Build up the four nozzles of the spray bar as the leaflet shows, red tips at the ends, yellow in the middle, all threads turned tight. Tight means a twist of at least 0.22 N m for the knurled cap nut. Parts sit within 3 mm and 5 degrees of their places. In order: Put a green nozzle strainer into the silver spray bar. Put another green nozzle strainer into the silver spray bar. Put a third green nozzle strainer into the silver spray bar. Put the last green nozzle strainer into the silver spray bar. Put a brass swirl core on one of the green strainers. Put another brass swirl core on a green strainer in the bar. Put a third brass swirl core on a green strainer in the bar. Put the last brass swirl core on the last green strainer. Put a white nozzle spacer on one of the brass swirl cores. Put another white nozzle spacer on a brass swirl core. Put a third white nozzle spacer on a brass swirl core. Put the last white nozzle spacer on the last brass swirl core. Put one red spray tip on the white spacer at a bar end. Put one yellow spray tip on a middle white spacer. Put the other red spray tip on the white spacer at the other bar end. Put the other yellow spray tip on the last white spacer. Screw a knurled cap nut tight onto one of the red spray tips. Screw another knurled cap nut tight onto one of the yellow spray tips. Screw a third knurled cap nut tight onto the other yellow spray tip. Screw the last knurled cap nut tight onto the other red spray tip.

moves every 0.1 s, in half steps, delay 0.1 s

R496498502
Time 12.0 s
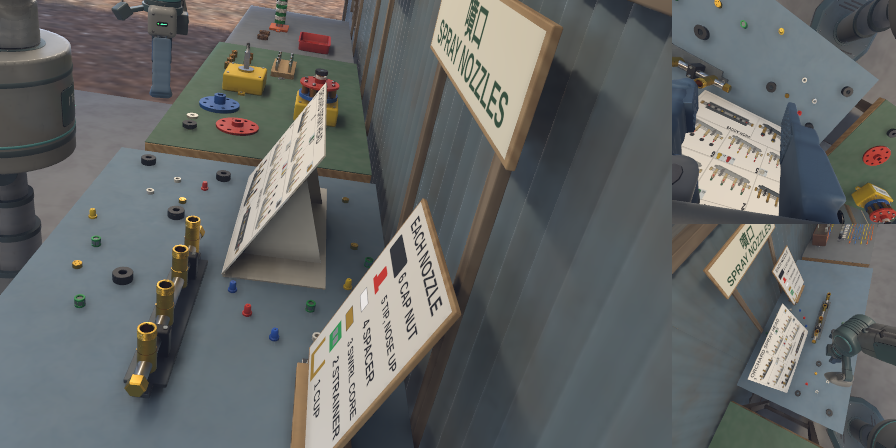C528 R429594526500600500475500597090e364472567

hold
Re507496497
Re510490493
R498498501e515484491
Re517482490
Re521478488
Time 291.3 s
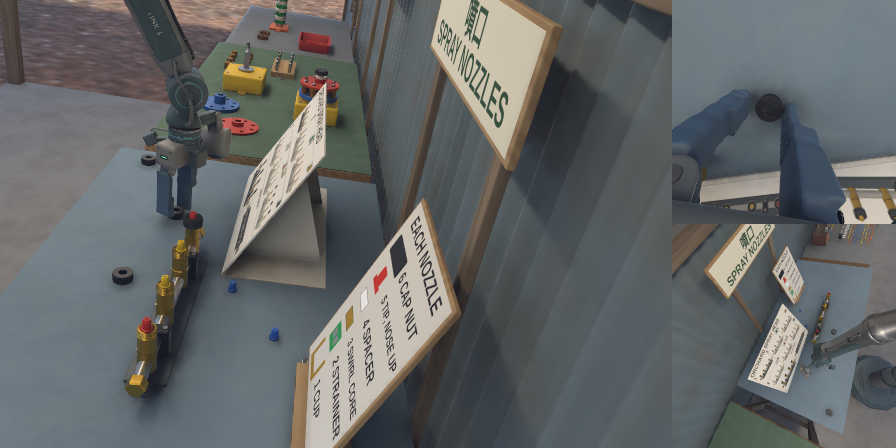C528 R442656524501600500545499589041e392511508

R497506499
hold
R500498500
R500498500500500500479
hold
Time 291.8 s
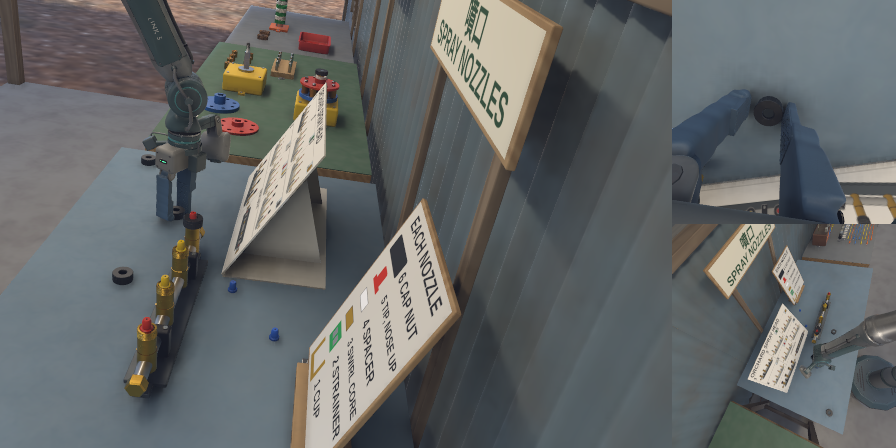C528 R442658524501600500545499589041e392512508

hold
R497496499
hold
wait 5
R498496496
hold
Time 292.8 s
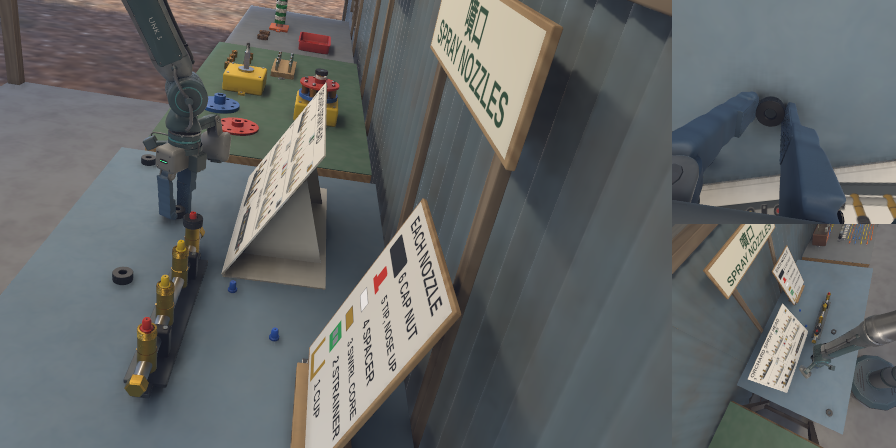C528 R442658524501600500545499589033e392512508

hold
R497498499
hold
R497494499
R499472498500494500500
R498446496500484500500
R500412485500462500500
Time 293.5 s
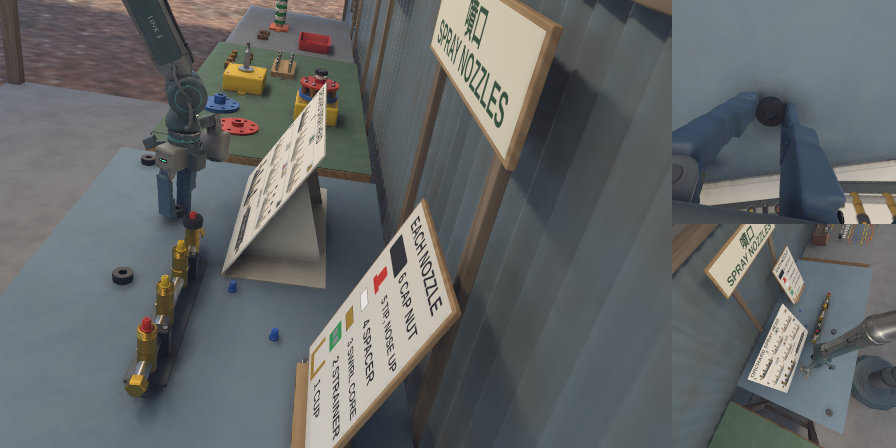C528 R442656524501600500544499590033e392511507

R502390471500442500500
R507386444500426500500
R510400421501416502500
R514422401499412503500
R516442391498412501500
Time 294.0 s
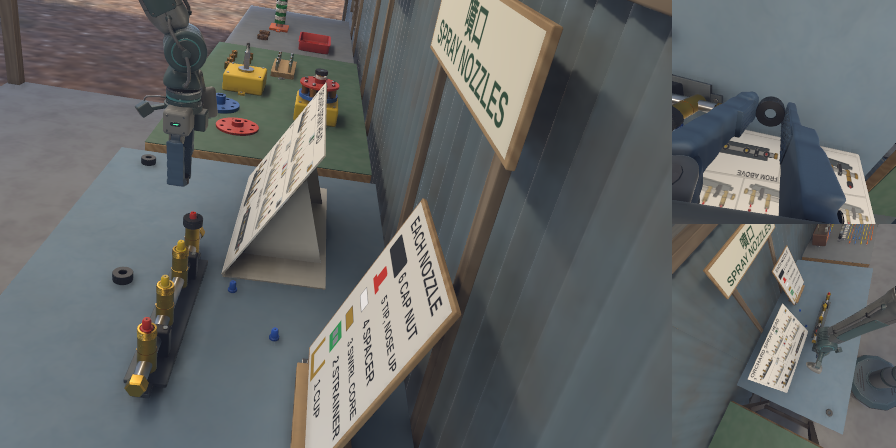C528 R444632514502600501493499600033e386491499

R516464387498412501500
R516476382498412501500
R516484378498412501500
R517488375500414500500
R517496375500418500500
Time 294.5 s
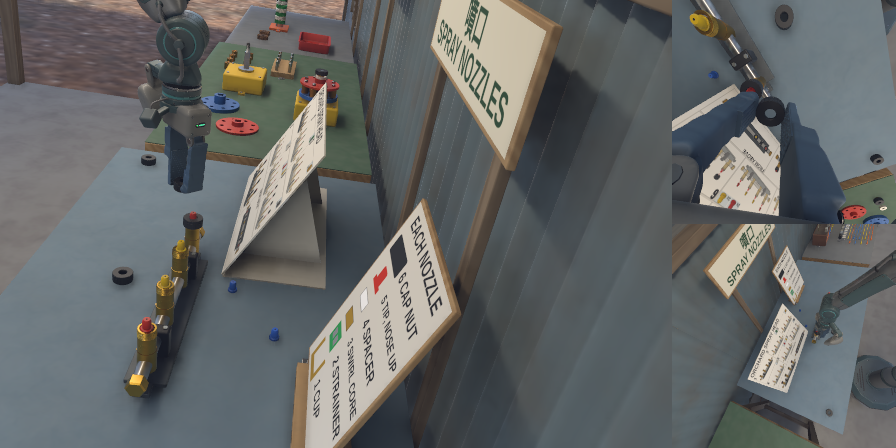C528 R448623485500600501425500566033e386485481

R517504380498426501500
R512514406497442499500
R507522439497460499500
R501516473497478499500
R499506494
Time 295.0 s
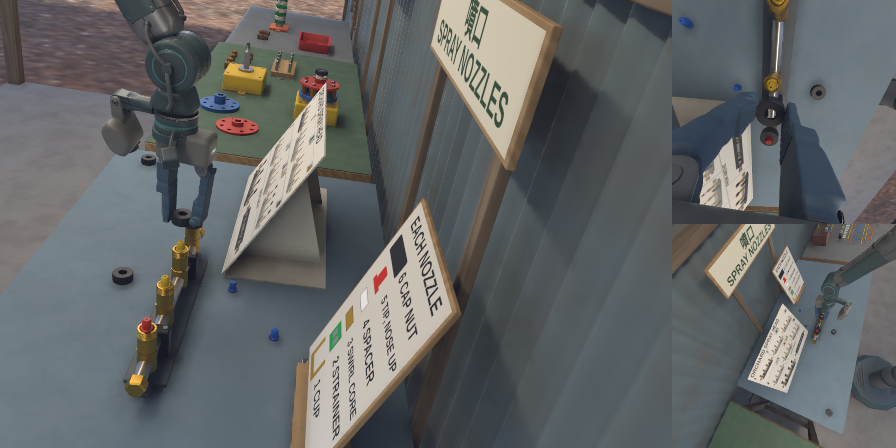C528 R452625458499600501401499515033e388489466

hold
hold
hold
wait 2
R497496503
hold
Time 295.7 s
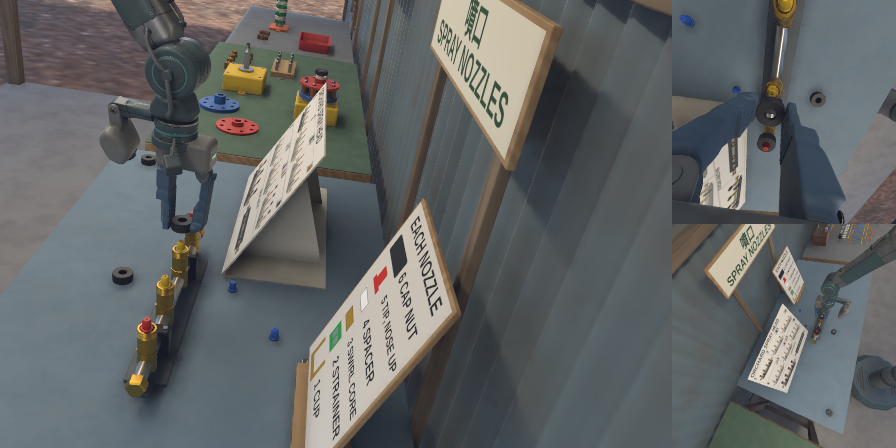C528 R452626457499600500401499511033e389490465

hold
hold
R498498492
R501498482
R501508478
R500518485
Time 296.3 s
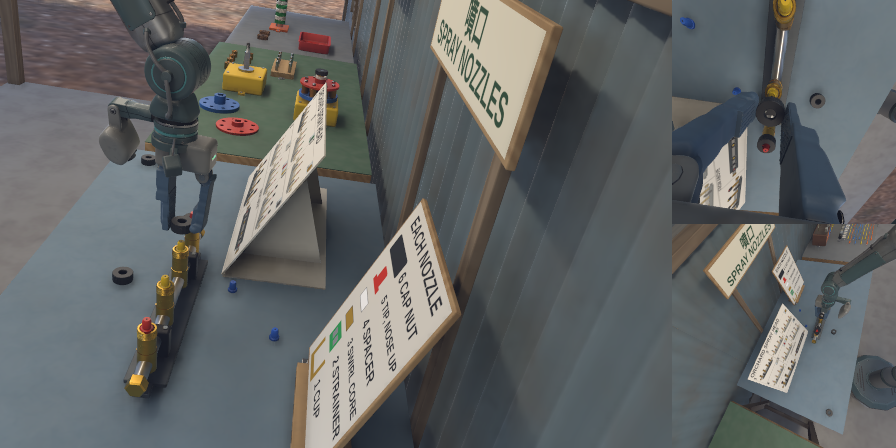C528 R453626456499600500401499511033e389491464

R497526495
R497524499499498498500
R497520499499482498500
R498514496500464500500
R499508494500446500500
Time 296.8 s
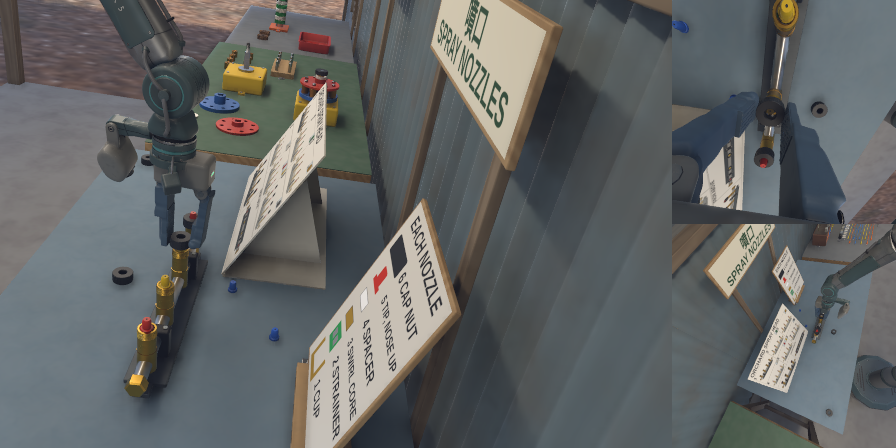C528 R453632453500600500400500507033e391495463

R500504491500434500500
R500504491499432498500
R499502494499438498500
R498500496500452500500
R495498498498466501500
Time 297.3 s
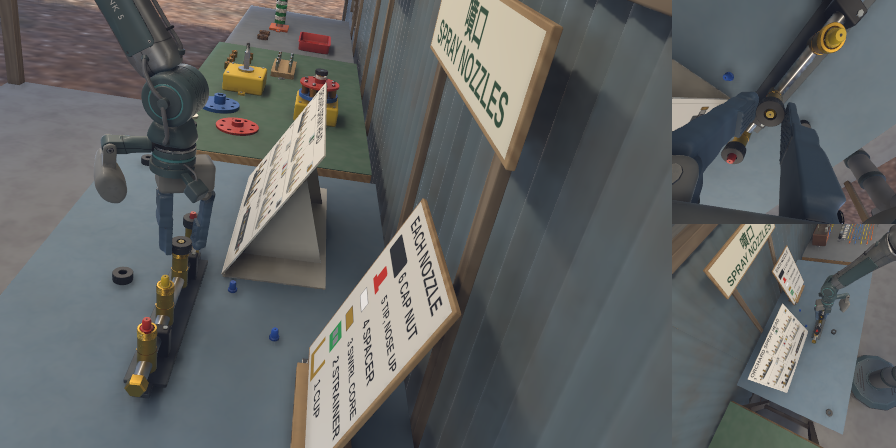C528 R453634451500600500411500455033e392497461

R497496497500476500500
R497496495500478500500
R499496494500478500500
R503496497500478500500
R505496497498478501500
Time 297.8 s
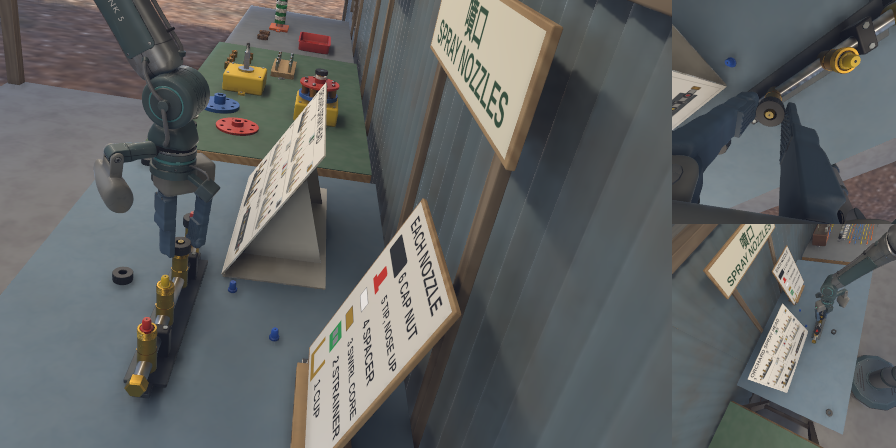C528 R454634450500600500425500434033e392497461

R506496499497478499500
R503496503499478498500
R503496505499478498500
R500496504499478498500
R497496503499476498500
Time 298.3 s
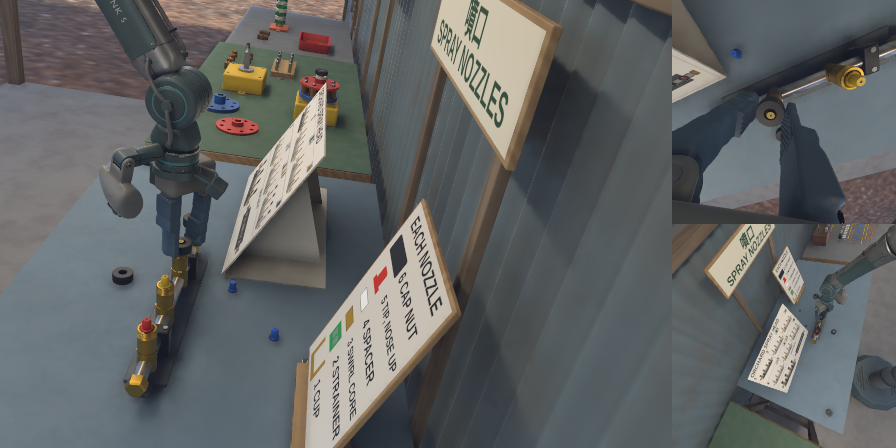C528 R455634450500600499439499420033e392498461

R496496500502476499500
R497496497500478500500
R497498499
R499502503500500500500
R497504503500522500500
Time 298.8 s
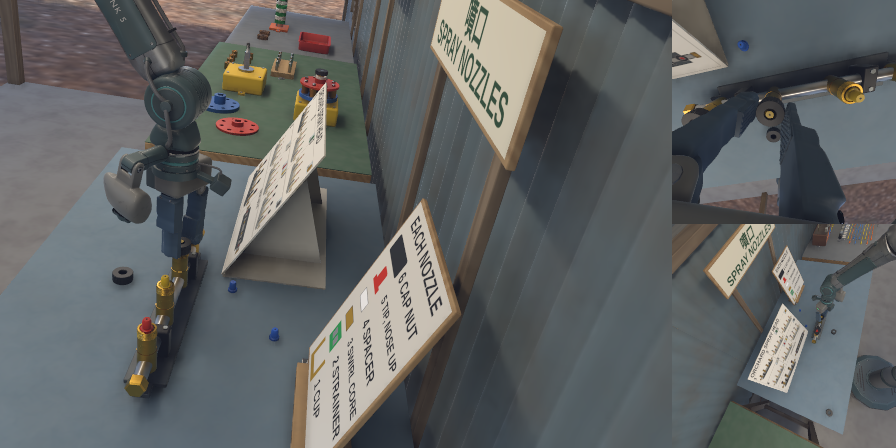C528 R455634449501600499455499411033e392498461

R494504505500546500500
R489502510500578500500
R488500512500602500500
R490498516500614500500
R492498517502618499500
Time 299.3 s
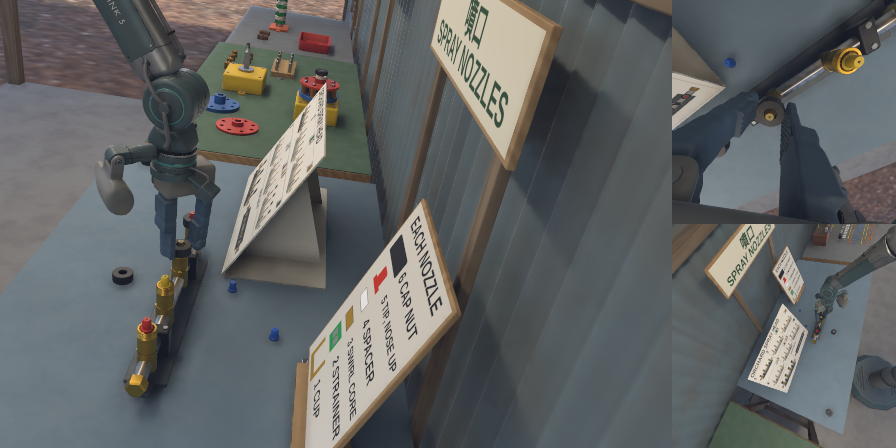C528 R454635451500600499417499443033e392498461

R495498518502618499500
R498498519502616499500
R501498517502616499500
R506498517502616499500
R507498515502616499500
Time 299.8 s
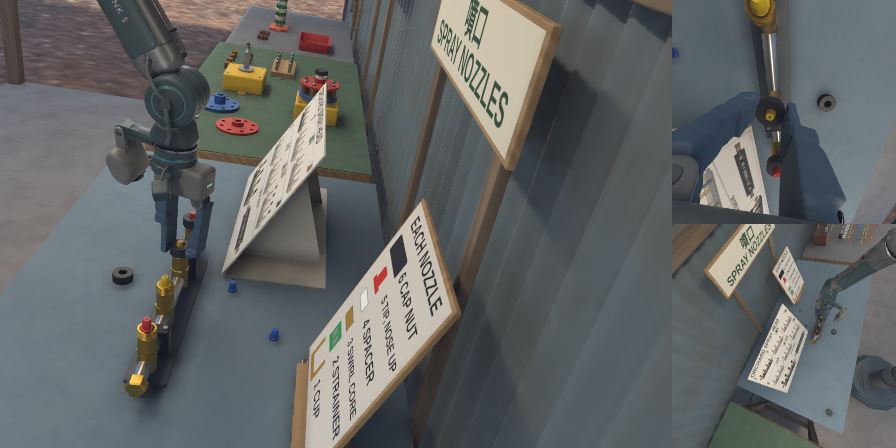C528 R453636455500600500409500542033e392498463

R510498513502616499500
R511498510501616497500
R514498507501616497500
R514498502501616497500
R513498500500618500500
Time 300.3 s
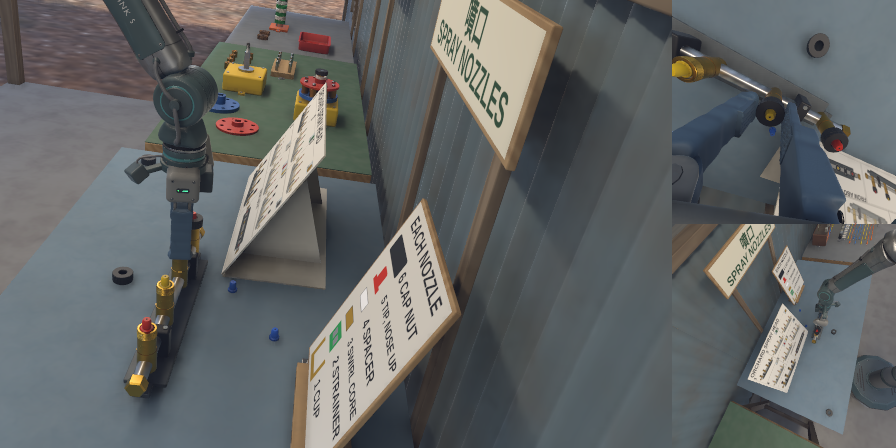C528 R457636457500600501489499599033e393499465

R514498496500618500500
R512498492499616498500
R509498491499616498500
R508498488499616498500
R505498487499616498500
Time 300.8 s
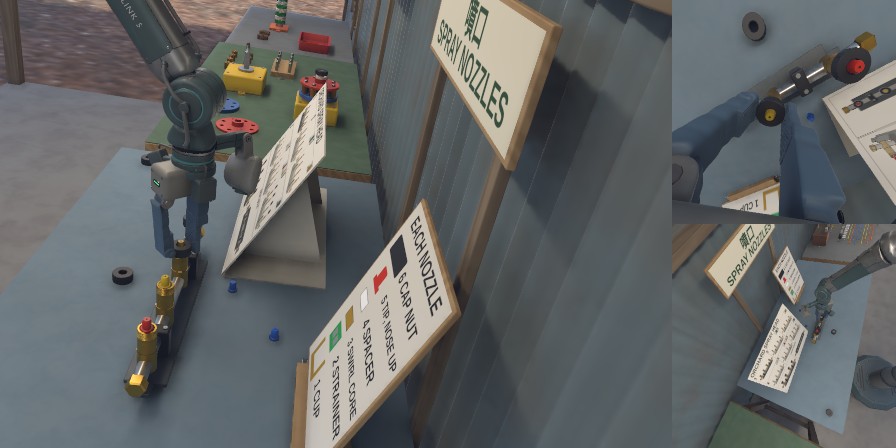C528 R460636456501600501579499561033e394502464

R500498487499616498500
R498498486499616498500
R493498485499616498500
R491498486499616498500
R488498488499618498500
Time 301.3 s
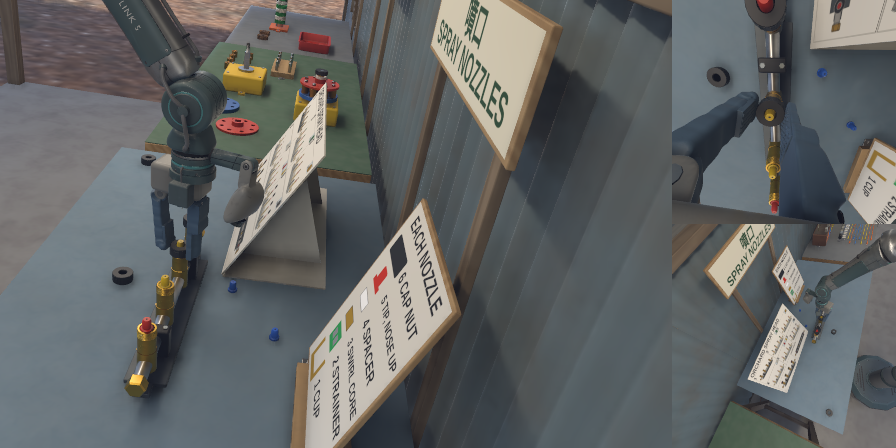C528 R461636452502600500593498464033e394502462

R485498492500618500500
R484498494500612500500
R486498498498592501500
R488498499498568501500
R492498502500538500500
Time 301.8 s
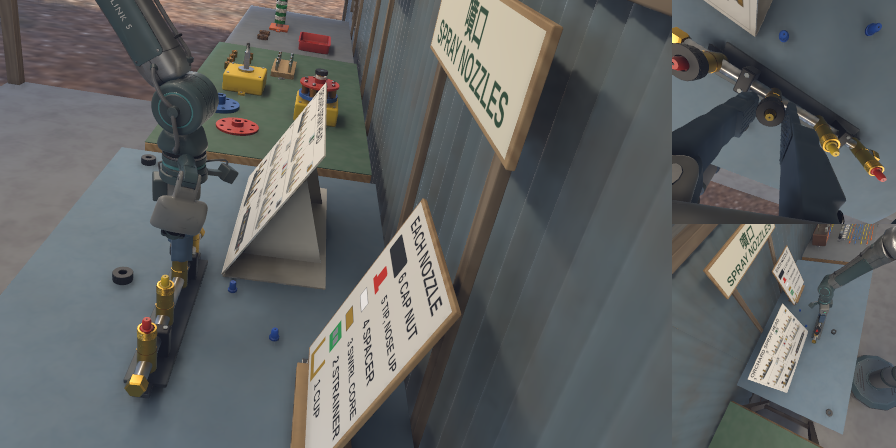C528 R458636449502600499523499403033e393501461

hold
R499498503500502500500
hold
hold
R499498503500500500511
hold
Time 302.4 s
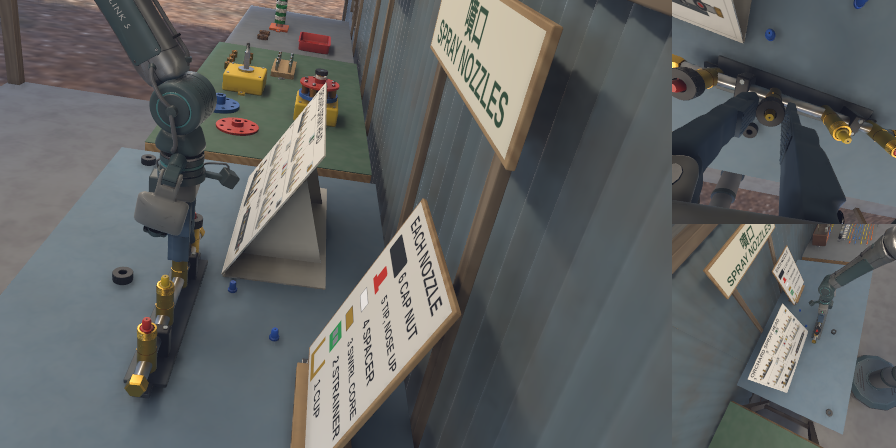C528 R457636449501600499506499400033e393500460

hold
R497498503
R497498503500496500500
R500498500500484500500
R502500499500466500500
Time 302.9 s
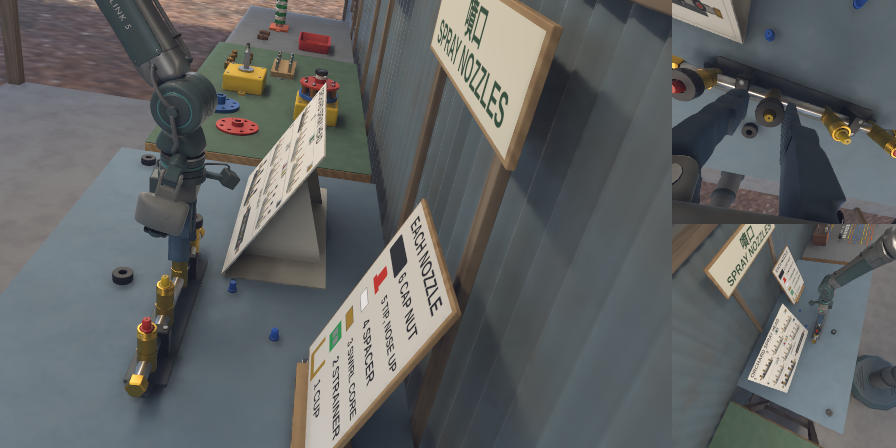C528 R458636449501600499506499400044e393500460

R509500500500432500500
R513498505500402500500
R514496511499384498500
R512498516499380498500
R508496518499380498500
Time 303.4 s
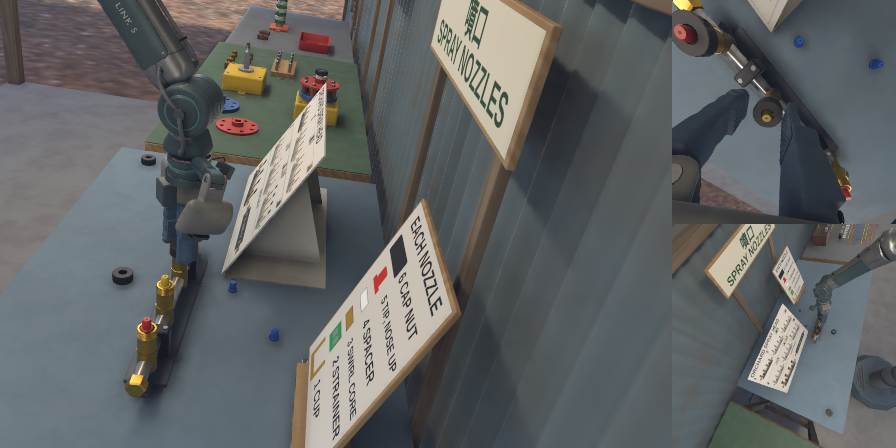C528 R460636449501600499565499424044e394502461

R505498520500380500500
R498496521500380500500
R495498522500380500500
R492496521500380500500
R489498518500380500500
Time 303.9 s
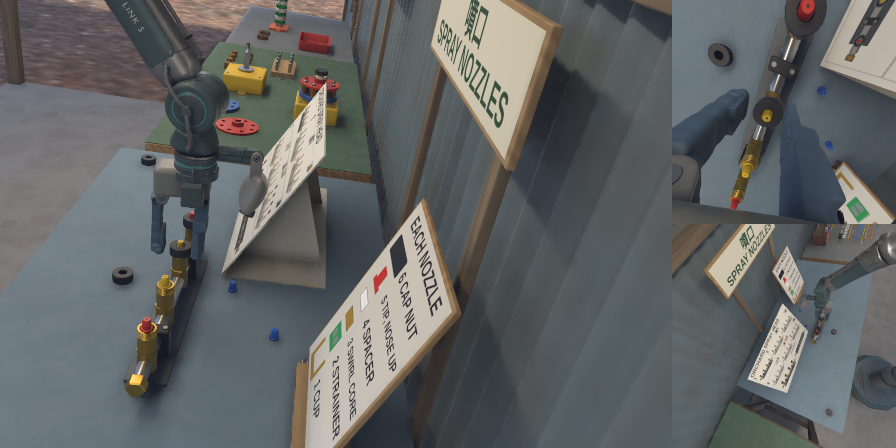C528 R462636454502600500598498520044e394503463

R485496516500382500500
R482496513500382500500
R480496509500380500500
R478498506500380500500
R477498502500380500500
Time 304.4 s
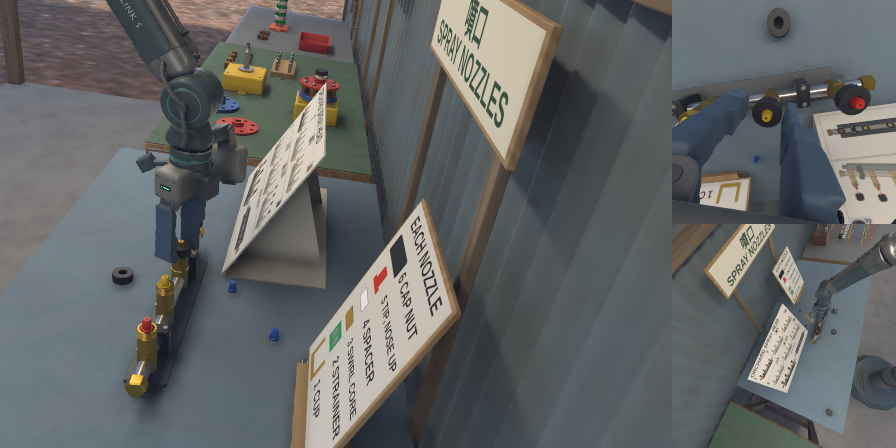C528 R459636458501600501531499595044e394501465

R477498498500380500500
R479496492500380500500
R482496489500380500500
R484496485500380500500
R488498484498380501500
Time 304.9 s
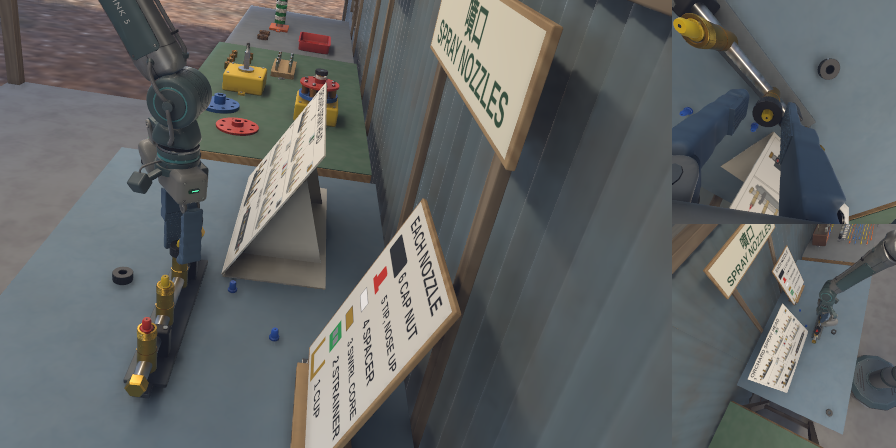C528 R454636457500600501432500573044e392498464

R492498484498380501500
R496498482500380500500
R499496483500382500500
R502496481500382500500
R508496483497380499500
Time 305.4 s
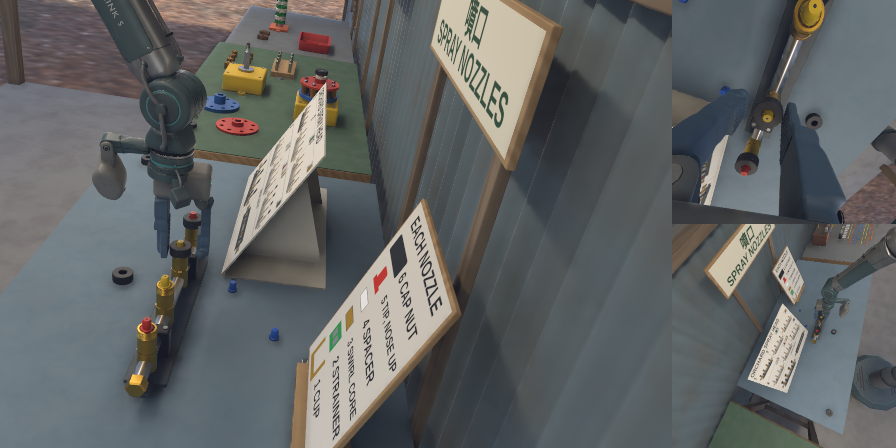C528 R452636452500600500403500477044e392498461

R509498487499386498500
R509498496500412500500
R507498501500446500500
R504496505499474498500
hold
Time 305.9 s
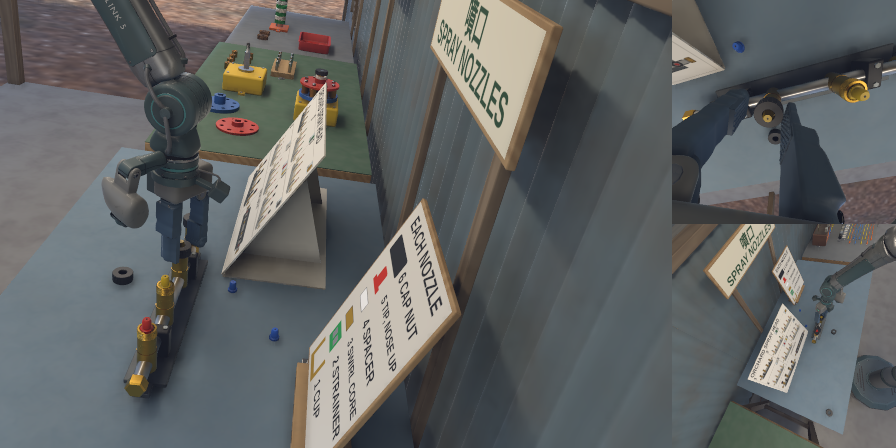C528 R455636449500600499452499412044e393500460

hold
hold
R499498503500502500476
hold
hold
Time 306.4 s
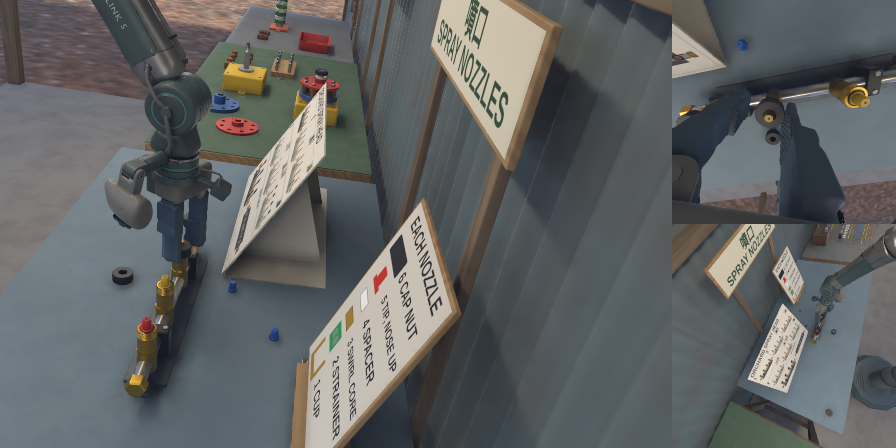C528 R455636449500600499455499411035e393500460

hold
R496496502500504500500
R495496503500522500500
R492496506500548500500
R489496510500578500500
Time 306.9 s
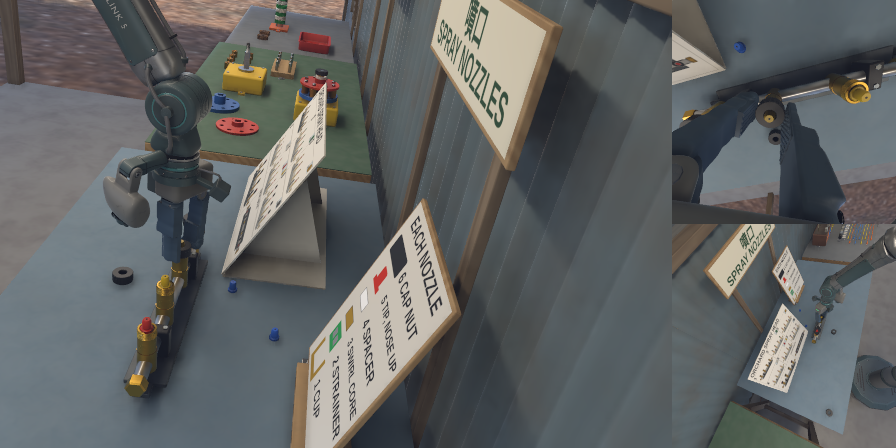C528 R455636449500600499446499416032e393500461

R488496512500602500500
R490498516500614500500
R492498517500616500500
R495498518502616499500
R498498519502616499500
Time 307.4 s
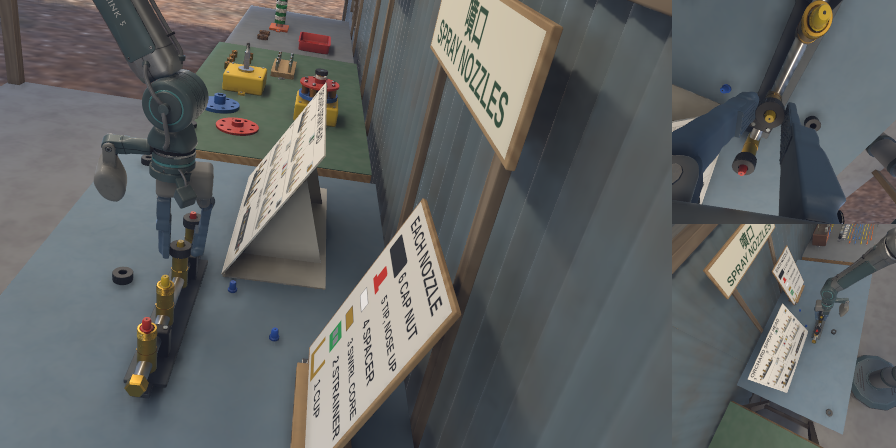C528 R453636452500600499400500491032e392498462

R502498519502616499500
R506498517502616499500
R509496515502618499500
R510496513502618499500
R513496509502616499500
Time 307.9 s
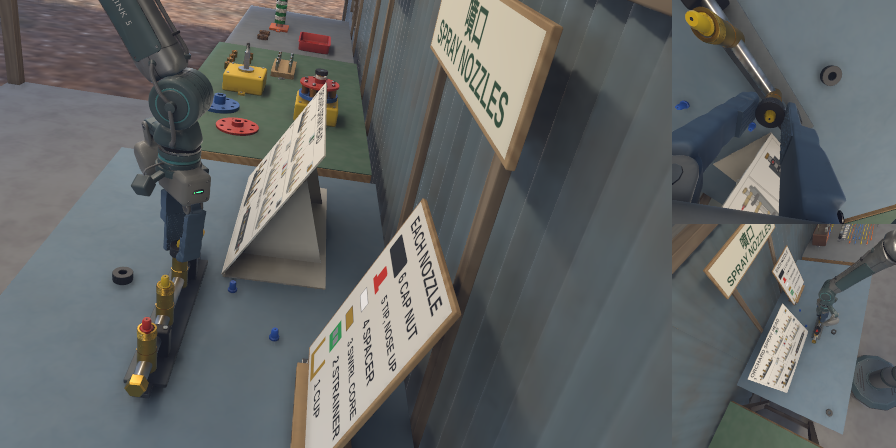C528 R455637456500600500442499581032e393499464

R514496507501616497500
R514496502501616497500
R515496500501616497500
R514496496502616499500
R512496492500616500500
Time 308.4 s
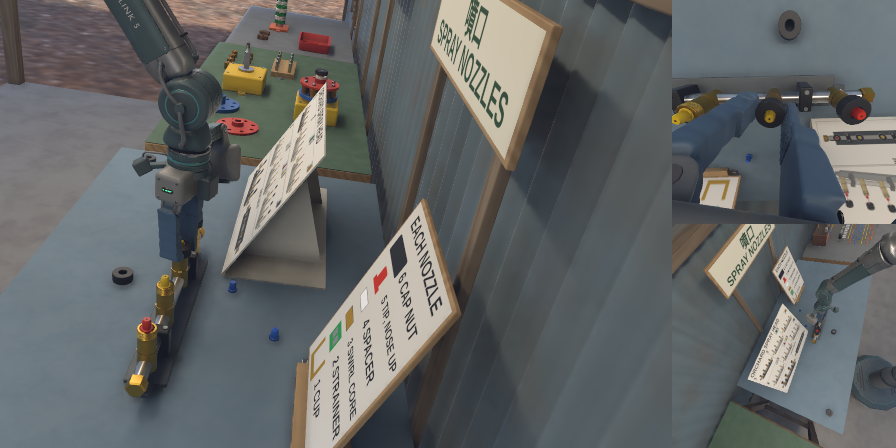C528 R459637457501600501539499592032e394501464

R511496490499616498500
R508496488499616498500
R505496487499616498500
R502496486499616498500
R498496486499616498500
